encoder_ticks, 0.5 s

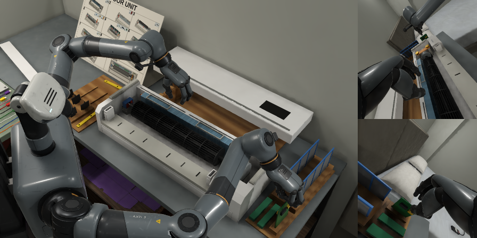R joints 79 47 -72 77 48 -99 101, 722 -250 156, 4 -11 -99, 52 -85 11, 24, tips 17 27 123, 25 67 125, 6 67 124, -13 40 67. L joints 54 93 -30 124 108 -65 1, 515 209 255, 3 0 -100, -66 75 -2, 35, tips 17 -21 124, 26 -73 125, 6 -73 124, -13 -41 66. Torso joints 553. Base. Camera 172 -793 1165, 24 68 -69, 94 -33 0
2951,2579,1231,2923,2594,919,3196,24,17,27,123,25,67,125,6,67,124,-13,40,67,2667,3106,1711,3463,3275,1311,2061,35,17,-21,124,26,-73,125,6,-73,124,-13,-41,66,553,0,0,2048

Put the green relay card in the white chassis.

2927,2566,1224,2914,2578,935,3213,24,17,27,123,25,68,125,6,67,125,-13,40,67,2667,3106,1711,3463,3275,1312,2061,36,17,-21,124,26,-73,125,6,-73,124,-13,-41,67,553,0,0,2048
